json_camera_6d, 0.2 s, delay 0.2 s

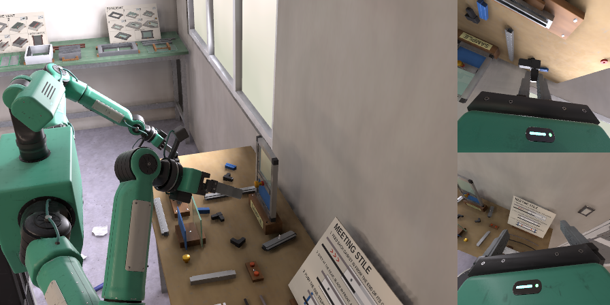R -20 84 1094, 76 27 59, 61 3 -79, 110. L -239 1 2160, 70 55 45, -37 -25 89, 14. Base. Camera 1253, -1 -87 -50
{"right": {"position": [-0.020, 0.084, 1.094], "rotation": [0.231, -0.963, 0.139, 0.610, 0.032, -0.792], "gripper": 0.110}, "left": {"position": [-0.239, 0.001, 2.160], "rotation": [-0.610, 0.792, -0.026, -0.369, -0.254, 0.894], "gripper": 0.014}, "base": [0.000, 0.000, 0.000]}

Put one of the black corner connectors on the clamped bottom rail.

{"right": {"position": [-0.020, 0.084, 1.094], "rotation": [0.231, -0.963, 0.138, 0.609, 0.032, -0.792], "gripper": 0.110}, "left": {"position": [-0.258, 0.030, 2.195], "rotation": [-0.625, 0.776, 0.087, -0.324, -0.360, 0.875], "gripper": 0.000}, "base": [0.000, 0.000, 0.000]}
